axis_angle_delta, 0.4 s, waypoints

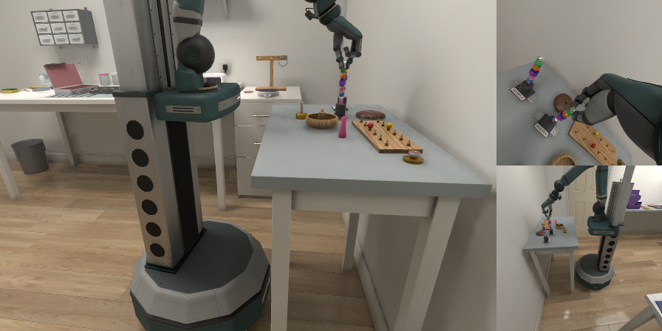R 495 141 967, 0 0 -100, 96 28 0, 0, tips 8 37 124, 22 57 126, 6 45 74. Base. Camera 477 -845 1033, -27 88 -39, 96 28 -3

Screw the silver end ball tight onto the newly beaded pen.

position: 0.0 0.0 0.0; rotation: 0.88 0.21 0.43 0.1; thumb: 0.9 0.4 -0.1; index: -0.4 -0.4 -0.2; middle: 0.0 0.0 0.0
base: 0.0 0.0 0.0
